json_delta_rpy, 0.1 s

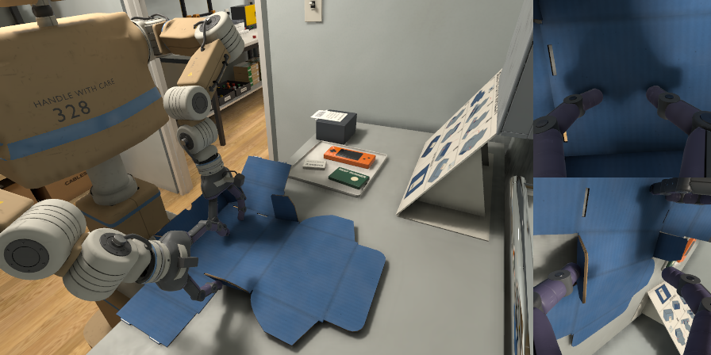R 511 -108 84, 4 75 -66, -27 65 71, 81, tips 0 -49 146, 0 48 146. L 422 43 18, 25 -1 -97, 1 -100 1, 43, tips 0 32 146, 0 -27 145. Base. Camera 838 -389 525, -48 69 -54, 85 53 -8

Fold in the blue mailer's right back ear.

{"right": {"position": {"x": 0.0, "y": 19.1, "z": -0.2}, "rotation": {"roll": 0.0, "pitch": 1.3, "yaw": -2.4}}, "left": {"grip": 0.36}}
